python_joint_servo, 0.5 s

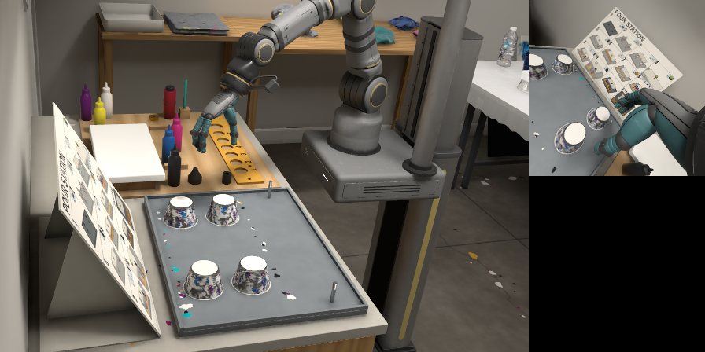R joints -26 15 1 98 3 31 8, 497 252 182, -7 12 -99, 94 34 -3, 66, tips 12 0 105, 18 79 106, 3 79 106. Torso joints 555. Base. Camera 775 1458 741, -27 -85 -45, -96 26 10
arm.servo_j([-0.462, 0.257, 0.012, 1.719, 0.059, 0.534, 0.137])
arm.gripper.move(0.066)
arm.move_thumb(0.012, 0.000, 0.105)
arm.move_index(0.018, 0.079, 0.106)
arm.move_middle(0.003, 0.079, 0.106)
torso.move(0.555)
base.move(0.000, 0.000, 0.000)

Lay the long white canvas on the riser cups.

arm.servo_j([-0.314, 0.250, -0.033, 1.733, 0.290, 0.581, 0.242])
arm.move_thumb(0.012, 0.001, 0.105)
